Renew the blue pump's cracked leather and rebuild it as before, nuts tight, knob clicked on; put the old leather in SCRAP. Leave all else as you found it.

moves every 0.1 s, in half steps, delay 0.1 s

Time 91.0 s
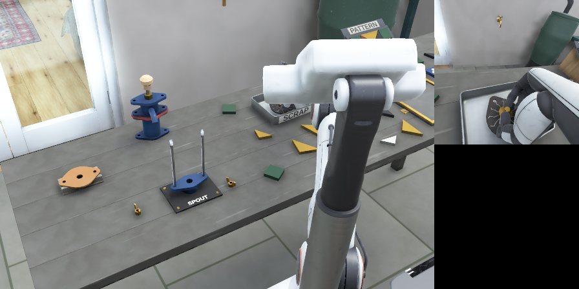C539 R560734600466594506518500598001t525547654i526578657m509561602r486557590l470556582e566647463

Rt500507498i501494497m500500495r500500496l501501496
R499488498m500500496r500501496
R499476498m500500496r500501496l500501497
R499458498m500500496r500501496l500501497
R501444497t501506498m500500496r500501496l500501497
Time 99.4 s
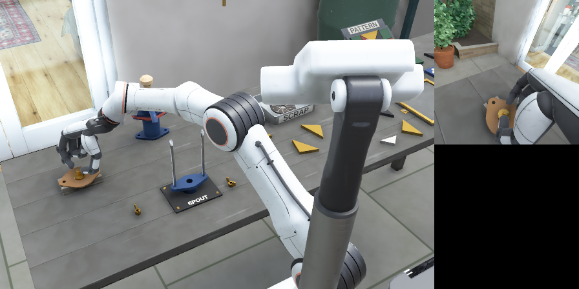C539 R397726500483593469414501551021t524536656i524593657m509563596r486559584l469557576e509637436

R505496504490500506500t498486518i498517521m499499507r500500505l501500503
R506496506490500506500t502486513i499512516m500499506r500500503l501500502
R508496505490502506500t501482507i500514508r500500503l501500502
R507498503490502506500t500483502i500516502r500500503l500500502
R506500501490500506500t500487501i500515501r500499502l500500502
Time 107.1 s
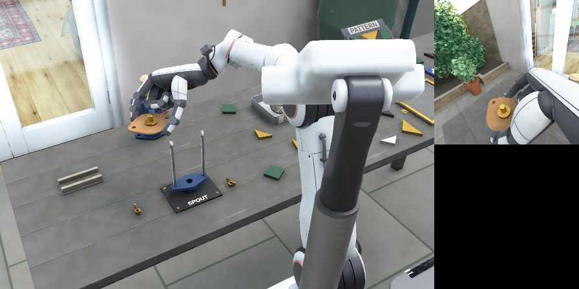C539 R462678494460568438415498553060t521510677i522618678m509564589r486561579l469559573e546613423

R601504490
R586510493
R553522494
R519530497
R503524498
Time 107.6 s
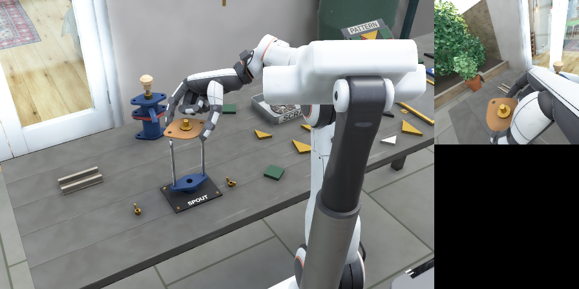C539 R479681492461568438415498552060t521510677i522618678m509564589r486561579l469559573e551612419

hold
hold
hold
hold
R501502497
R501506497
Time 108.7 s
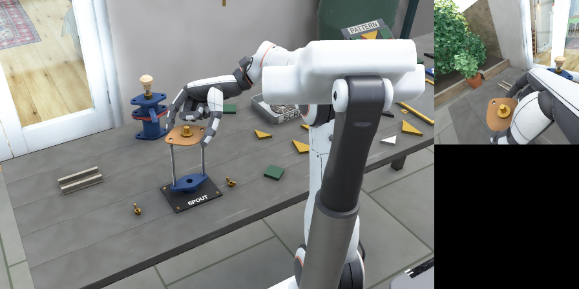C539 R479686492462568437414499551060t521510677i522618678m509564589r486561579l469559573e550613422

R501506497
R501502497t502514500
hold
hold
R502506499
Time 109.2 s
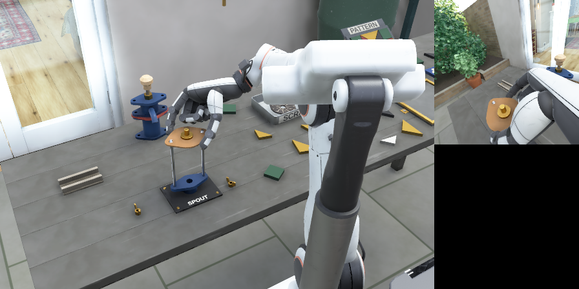C539 R479687492462568437414499551060t522510677i522618678m509564589r486561579l469559573e550613422

R502516499502498499500
R502530499
R502542499500500500500
R502556499
R502566499
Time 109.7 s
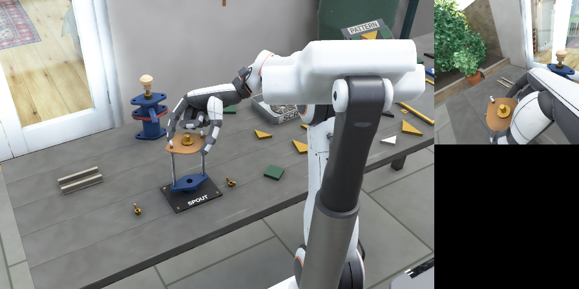C539 R479694492463568437414499551060t522510677i522618678m509564589r486561579l469559573e550614425

R502572496
R502570496
R503570498
R502570499
R502564499
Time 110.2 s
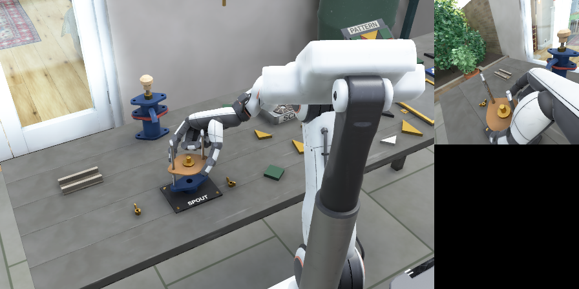C539 R480715492463568437414499550060t522510677i522618678m509564589r486561579l469559573e548619435

R501552497
R501538497
R502524499
hold
R502502499
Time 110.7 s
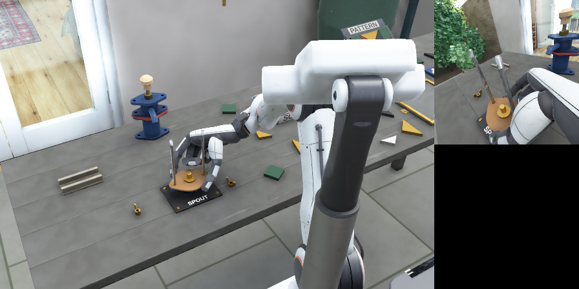C539 R480727491462568437414499551060t522510677i522618678m509564589r486561579l469559573e547622439

hold
Rt499513500
Rt499510500i500490500
R501498497t500503500i500497500
Rt500499500i500501500
Rt500499500i500501500
R503496501t500498500i500502500
R508490509t500498500i500502500
R515484519498500501500t500495500i500507500m500499503r500499502l500499502
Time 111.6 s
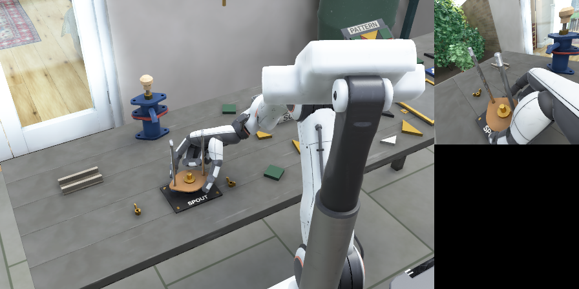C539 R480727492463568437414499551063t523508677i522620678m509564589r486561579l469559573e548622439

R521478529t499492500i500511500m500499508l500498505
R524474537t499495500m500499508r500497508
R530470547i500504500m500500509r500498505l501498508
R532468550t499501500m500499508r500496506
R527472542m500499507r500498505l501499505
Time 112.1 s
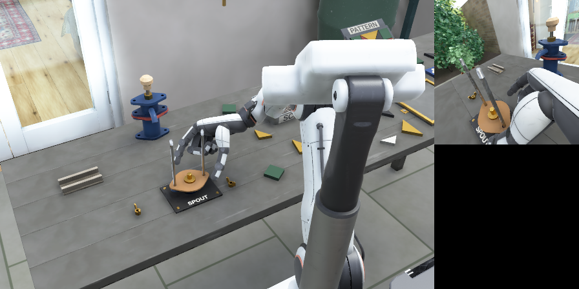C539 R485721501462567437414500551075t522501677i521631678m509563598r486558586l469556579e550624442

R517482527
R509490513499500498500r500500503l501500502
Rr500501502
R501500497500500500500r500501502
hold
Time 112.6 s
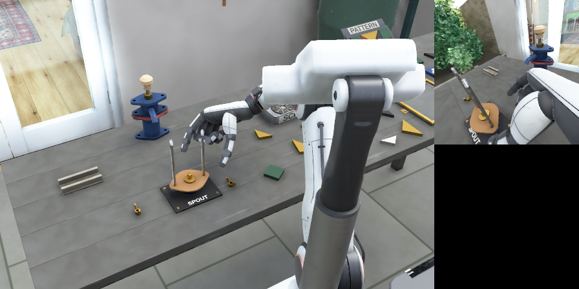C539 R490717508463567436414500551074t522502677i521631678m509562605r486556592l470556585e551626445

hold
Rt500498500i501503500m499500506r499500502
Rt500493500i503508500m498503528r499498519l500498505
Rt500487500i506509501m497532559r497515555l501500536
Rt500486498i507509500m498576562r493564575l496533565
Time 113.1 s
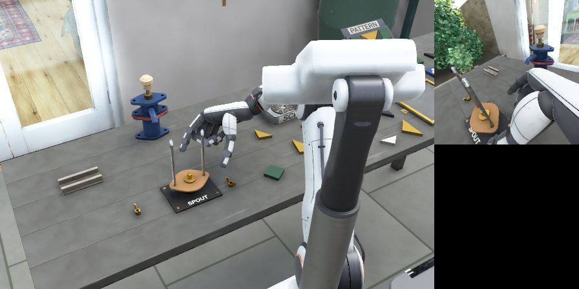C539 R490717508462567436414500551082t521497677i524638678m507562626r486554607l470554589e551626445

Rt500490498i505508499m499572539r497588555l488582555
Ri502507498m500546510r499572519l489586521
Rm500521500r502533499l495550496
Rr501512498l501515494
Rl501507496
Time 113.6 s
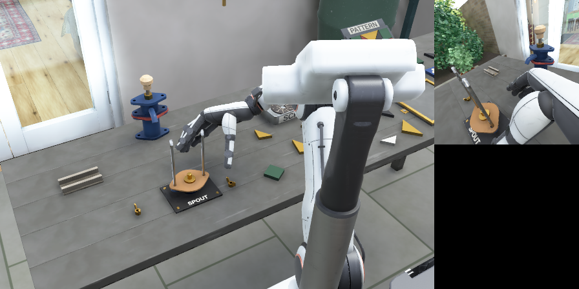C539 R490717508462567436414500551136t521484675i530646678m506645678r482646673l460641649e551626445

Rm500502500
hold
R500498500t500507502i500499500m500499500r500498500l499500500
R498498516498506501500t500513502i500494501m500493500r500493500l500495503
R495498537496512505500t500516501i500491500m500488500r500489500l500492505
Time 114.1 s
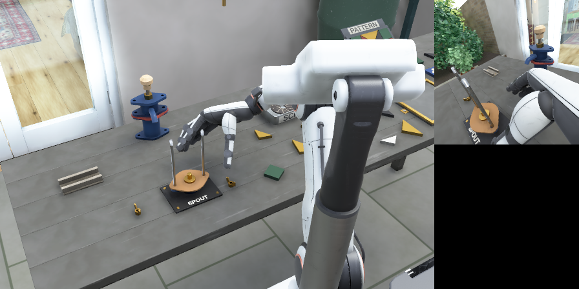C539 R489717509461567436415500552131t521491677i529639680m506647678r482647673l460646647e551627446

R493498564492522510500t500512500m500488500r500489500
R490496585490528511500t500509500i501498498m500488500r500489500l501493503
R488496596489532512500t500511500i501494499m500488500r500489500
R484496598489534512500t500505500i500490500m500488500r500489500l500496502
R483496596490534511500t500504500i500490500m500495500r500489500l500493503
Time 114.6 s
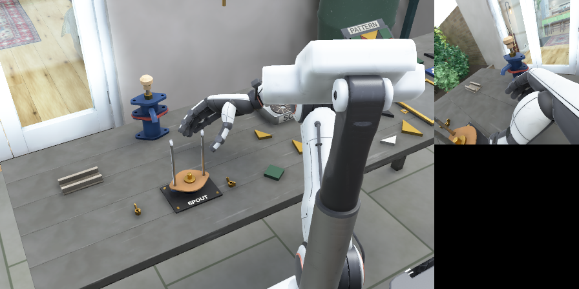C539 R486716529443557441428499569100t522508677i530631678m506628678r483630673l461635651e553634454

R482496595491534513500t500503500i500491500m500495500r500496500l500489503
R475498590494534516500i500497500m500496500r500497500l500492502
R462502586493532519500t500503500i500497500l500495501
R446506580495532522500t500502500i500499500m500499500
R437510569499530524500t500499500i500500499
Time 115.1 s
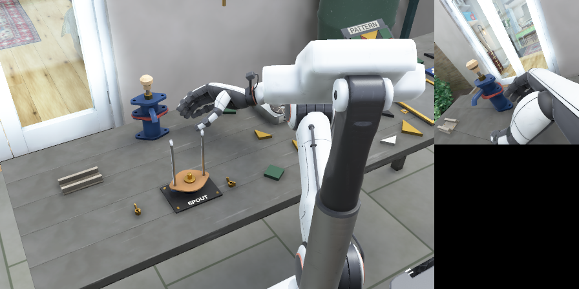C539 R475716558419541457452497588086t522513677i530620678m506620678r483622673l461624655e551649465

R445508552501524521500t500501500i500500499m500499500
R459504536501518516500t499500500m499500500
R477500520501512509500
Ri500500501
hold
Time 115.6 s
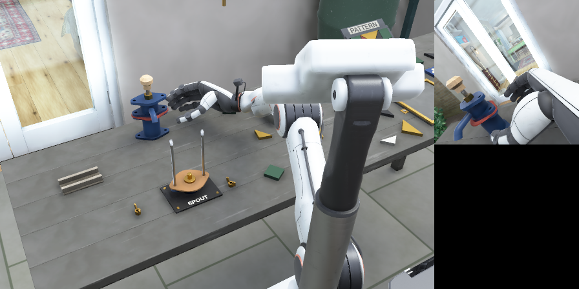C539 R466717567411531468464492593086t521513677i530620677m505620678r483621673l461623655e547655468

hold
hold
hold
R499498498
R498498497
hold
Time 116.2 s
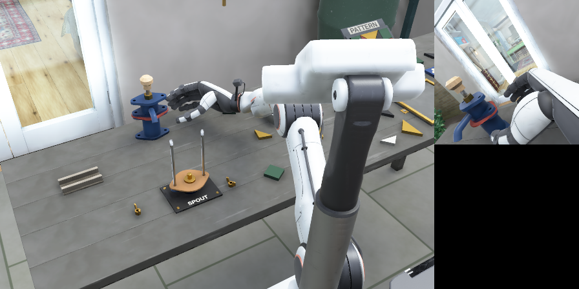C539 R465717567410531469465492593086t521513677i530620678m505620678r483621673l461623655e547654467

hold
hold
R483504492
R463510486
R441518478501498502500
R433522474
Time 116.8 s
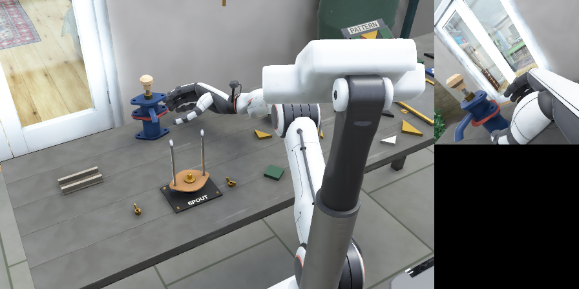C539 R460719565410531469464492593086t521513677i530620678m505620678r483621673l461623655e543655467

R439520475
R456512483t500502500i500498500m501497500r500498500l500498500
R468508487t500504500i500496500m501495500r500495500l500496500
R475506487m500495500l500496500
R486502493t500504500i500496500m500495500r500495500l500496500
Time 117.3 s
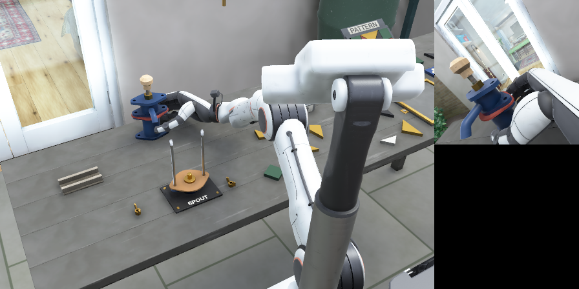C539 R447723561410531468464491593082t521514677i530619678m506617678r483619673l461621655e538656466

Rt500504500i500496500m500495500r500495500l500496500
Rt500504500i500495500m500495500r500495500l500496500
R501498497t500504500i500495500m500495500r500495500l500496500
Rt500504500i500494500m500495500r500495500l500496500
Rt500504500i500494500m500495500r500494500l500496500
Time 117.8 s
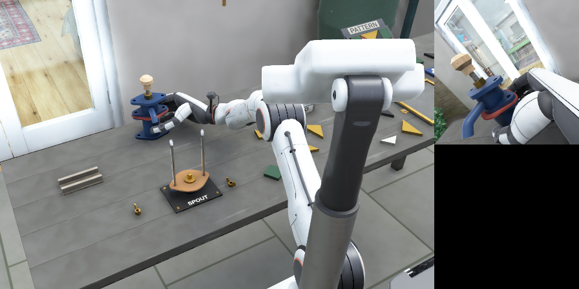C539 R445724560410531468464491593069t521520677i530612678m506609678r483611673l461614655e537655466

Rt500504500i500494500m500495500r500494500l500496500
Rt500505500i500494500m500495500r500494499l500496500
Rt500505500i500494500m500495500r500494499l500496500
Rt500505500i500493500m500495500r500495500l500496500
Rt500507499i500495499m500498499r500494500l500494500
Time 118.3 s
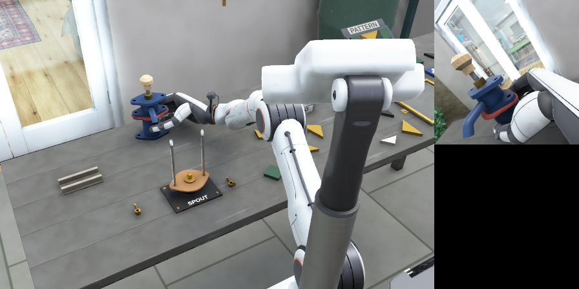C539 R445724560410531468464491593055t521527677i530603679m506602678r483602672l461607655e537655466

Rt502523495i500488497m500494498l500493500
Rt503538489i499480494m500490496
Rt503542487i499477493m500488496r500495499
Rt503542487i499475493m500486496l500498500
Rr500494499l500498500
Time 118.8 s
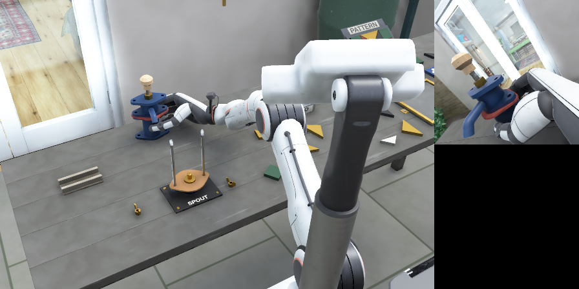C539 R445724560410531468464491593050t522530676i530601678m505601678r482597673l461599655e537655466

Rl500498500
Rm501487496
R502494499
R502490499496502498500
R502482499494502494500
R499474498494504494500
R499466498495504496500
R501458497
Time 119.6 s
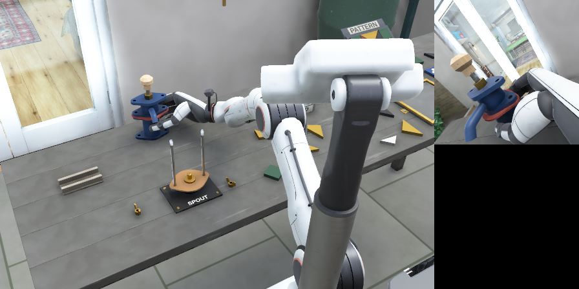C539 R445723560411533469466495594050t518529676i529600678m506601678r482598673l461597655e537652464

R502460499
R504468500
hold
hold
hold
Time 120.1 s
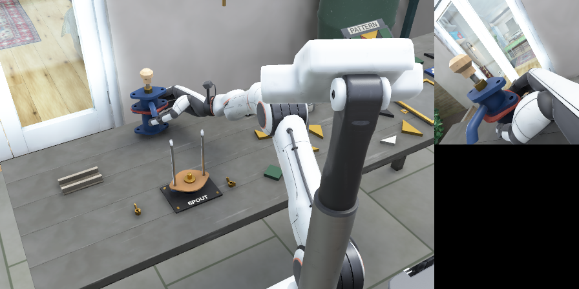C539 R445717560411534469466496594050t517529676i529599678m506601678r482599673l461597655e537649462

R502474499499500498500
R502454499
R506432491499498498500
R514426477498498497500
R523422459499498498500
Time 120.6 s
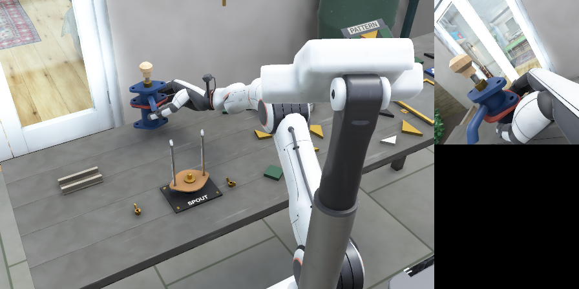C539 R445710559411534469466498594050t517529676i529599678m506601678r482599673l461597655e538645460

R532424442501496497500
R536426434501494497500
R536426434500492500500
R534430435500492500500
R534430435500492500500
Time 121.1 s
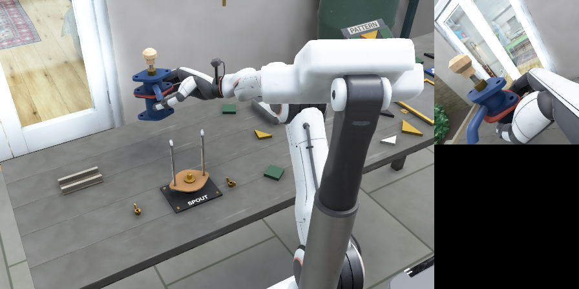C539 R452692545413535467464498593050t517529676i529599678m506601678r482599673l461597655e543628445

R535426432498492501500
R536428434500492500500
R536432434500492500500
R538436430499492498500
R539448427499490498500
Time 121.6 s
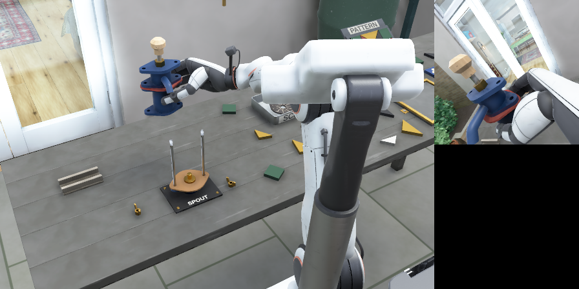C539 R462673525414535463459498591050t517529676i529599678m506601678r482599673l461597655e550613424

R540460425498490501500
R541474424498490501500
R542482421500490500500
R543488423500492500500
R541492426500492500500
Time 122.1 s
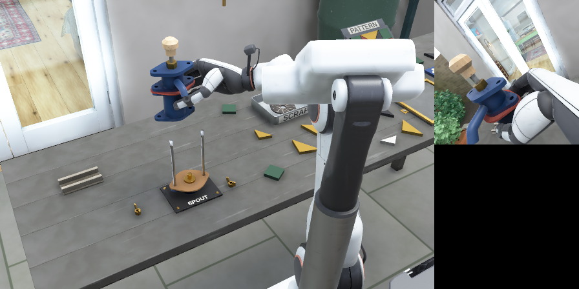C539 R472666506416535458455498589050t517529676i529599678m506601678r482599673l461597655e553609409

R534496438497492499500
R525500453497492499500
R516508473
R508512490
R504506500
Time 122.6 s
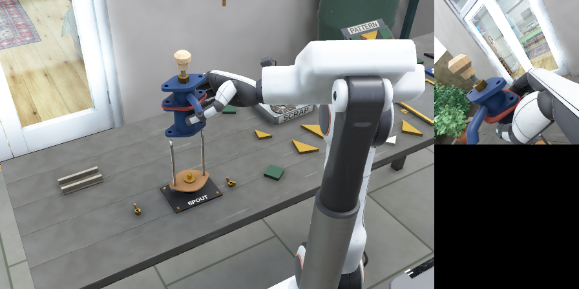C539 R479667491418535455451498587050t516529676i529599678m506601678r482599673l461597655e555607398

hold
hold
R502494499
R502494499
hold
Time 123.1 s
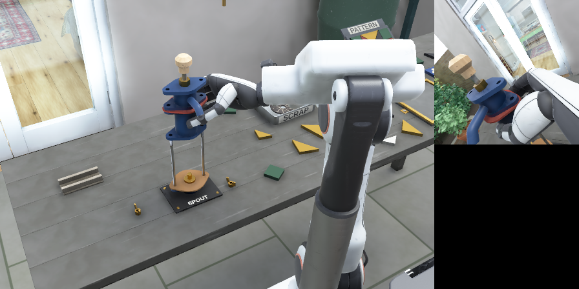C539 R479669491418535454450498587050t516529676i529599678m506601678r482599673l461597655e555607400

hold
R504494500
R504494500
hold
R503492498
hold
R503494498
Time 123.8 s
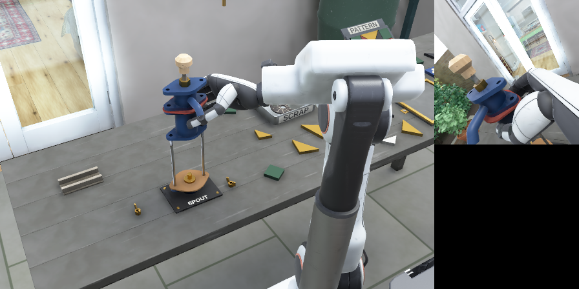C539 R479669491418535454450498587050t516529676i529599678m506601678r482599673l461597655e555607400

R503498498499500498500
R505502497
R506502498499500498500
R504500500
R502500499
hold
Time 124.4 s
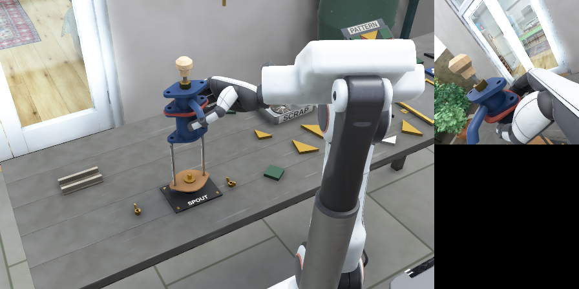C539 R480671491419535454450499587050t516529676i529599678m506601678r482599673l461597655e555607401

R503496498
hold
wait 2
R502496499
R502500499
R502504499
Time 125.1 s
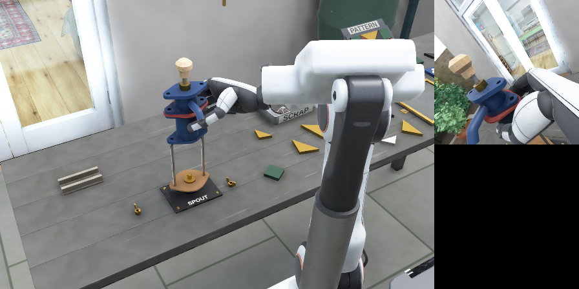C539 R480673491419536454450499587050t516529676i529599678m506601678r482599673l461597655e555607401

R502506499
R502504499
R503500501
R504498500
R504500500
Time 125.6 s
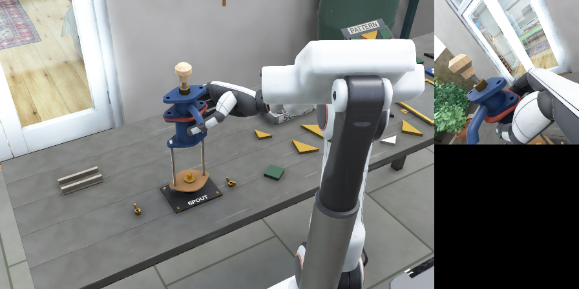C539 R479675491419535454450499587050t516529676i529599678m506601678r482599673l461597655e555607403

hold
R502494499
hold
hold
R503502498
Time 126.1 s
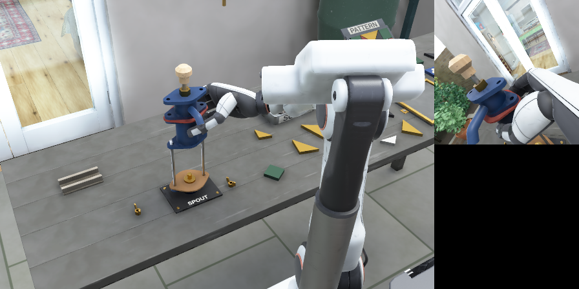C539 R479676491419535454450499587050t516529676i529599678m506601678r482599673l461597655e555607403

R503512498
R503526501
R503532501
R503538498
R503536498
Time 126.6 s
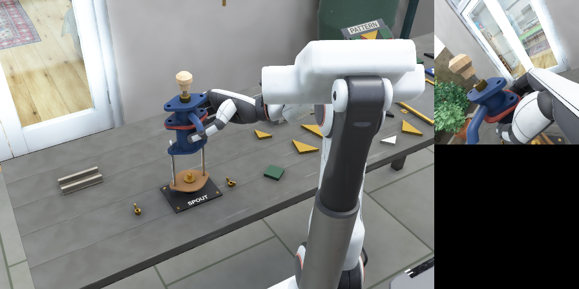C539 R479683491419535454450499587050t516529676i529599678m506601678r482599673l461597655e555608407

R503528498
R503518498t510543487i500478494
R503506498
hold
hold
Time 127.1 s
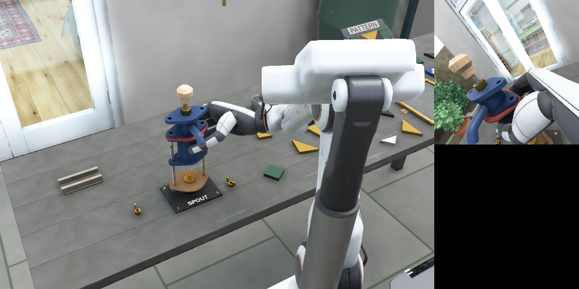C539 R480691491419535454450499587050t517529676i530599678m506601678r482599673l461597655e555609412

R503492501499500498500
hold
hold
hold
R502496499
R502500499503500501500
